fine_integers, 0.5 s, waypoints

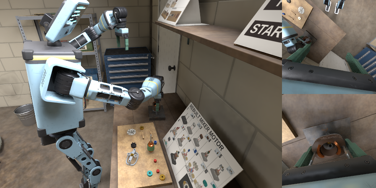R 571 -209 898, -1 0 -100, 53 85 0, 95. L 432 11 1317, 0 0 -100, 0 100 0, 110. Base. Camera -54 -992 1547, 46 74 -48, 84 -54 -2
57091,-20944,89777,-8633,-30111,11,9460,43175,1102,131656,2,-31387,-4,11000,0,0,0

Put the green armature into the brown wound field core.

57008,-20893,91975,-8630,-30110,4,9460,43165,1099,131696,2,-31392,-4,11000,0,0,-1
